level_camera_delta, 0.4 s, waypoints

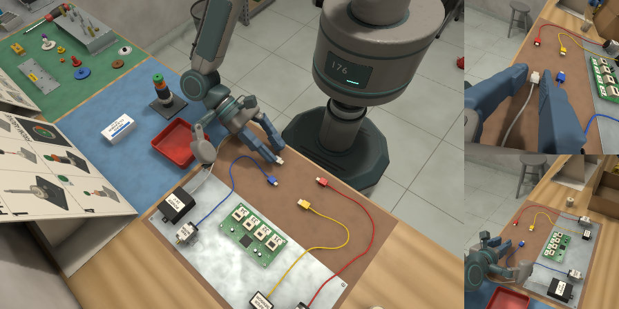R 42 624 387, 65 49 -58, -65 -3 -76, 24. Camera 650, -7 84 54, 100 9 0

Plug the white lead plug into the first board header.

R504507499500500500500
